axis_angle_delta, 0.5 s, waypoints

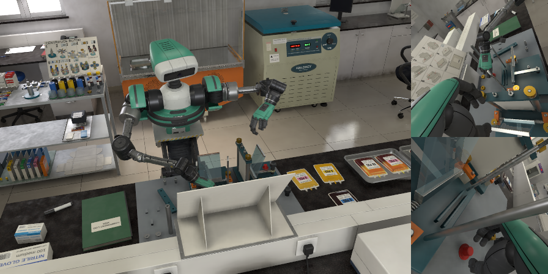R 566 58 53, 30 1 -95, 0 100 1, 29, tips 15 25 124, 23 69 126, 6 69 125, -10 40 66, -21 39 60. L 428 342 314, 0 -1 -100, -50 86 -1, 35, tips 15 -22 125, 24 -72 125, 6 -72 125, -10 -40 66, -22 -39 60. Base. Camera 1816 -171 1187, -84 15 -52, 21 98 -4

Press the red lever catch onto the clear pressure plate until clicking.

right position: 0.0 0.0 -2.3; rotation: -0.99 -0.11 0.03 0.5; gripper: 1.9; thumb: 0.0 0.5 0.0; index: 0.0 -0.6 0.0; middle: 0.0 -0.5 0.0; little: 0.0 0.0 0.0
left position: 0.0 0.0 0.0; gripper: 3.4; thumb: 0.0 0.0 0.0; middle: 0.0 0.0 0.0; little: 0.0 0.0 -0.1
base: 0.0 0.0 0.0
